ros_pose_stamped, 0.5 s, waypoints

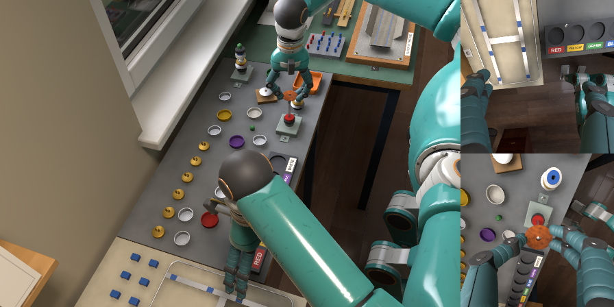R 473 9 128, 0 0 -100, -87 -49 0, 29, tips 0 -22 145, 12 24 147, -12 24 146. L 331 460 175, 0 0 -100, 0 -100 0, 126, tips 0 75 145, 12 -74 147, -12 -74 147. Base. Camera 154 717 834, 39 -51 -77, -86 -50 -11
right_pose: {position: {x: 0.4729, y: 0.0091, z: 0.1285}, orientation: {x: -0.862, y: 0.507, z: -0.001, w: 0.002}}
right_gripper: {position: 0.0293}
right_thumb: {thumb_x: 0.0000, thumb_y: -0.0224, thumb_z: 0.1450}
right_index: {index_x: 0.0115, index_y: 0.0243, index_z: 0.1465}
right_middle: {middle_x: -0.0115, middle_y: 0.0236, middle_z: 0.1464}
left_pose: {position: {x: 0.3309, y: 0.4597, z: 0.1752}, orientation: {x: -1.000, y: 0.000, z: 0.000, w: 0.000}}
left_gripper: {position: 0.1261}
left_thumb: {thumb_x: 0.0000, thumb_y: 0.0751, thumb_z: 0.1454}
left_index: {index_x: 0.0115, index_y: -0.0741, index_z: 0.1465}
left_middle: {middle_x: -0.0115, middle_y: -0.0741, middle_z: 0.1465}
base: {forward: 0.0000, left: 0.0000, turn_left: 0.000}

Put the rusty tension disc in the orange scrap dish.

right_pose: {position: {x: 0.4784, y: -0.0389, z: 0.1460}, orientation: {x: -0.765, y: 0.644, z: -0.001, w: 0.001}}
right_gripper: {position: 0.0143}
right_thumb: {thumb_x: 0.0000, thumb_y: -0.0101, thumb_z: 0.1407}
right_index: {index_x: 0.0115, index_y: 0.0138, index_z: 0.1438}
right_middle: {middle_x: -0.0115, middle_y: 0.0152, middle_z: 0.1436}
left_pose: {position: {x: 0.3310, y: 0.4596, z: 0.1752}, orientation: {x: -1.000, y: 0.000, z: 0.000, w: 0.000}}
base: {forward: 0.0000, left: -0.0001, turn_left: 0.000}
